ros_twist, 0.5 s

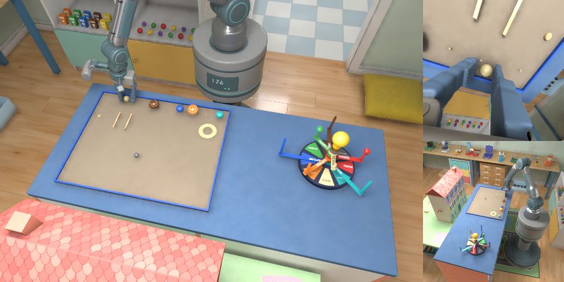R 378 -387 30, 2 -14 -99, 17 -98 14, 33. Base. Camera 1154 190 1009, -54 -14 -83, -22 97 -1

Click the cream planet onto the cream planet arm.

twist: {linear: {x: 0.000, y: 0.003, z: -0.008}, angular: {x: 0.00, y: 0.00, z: 0.00}}
gripper: {position: 0.015}
cmd_vel: {linear: {x: 0.000, y: 0.000}, angular: {z: 0.000}}
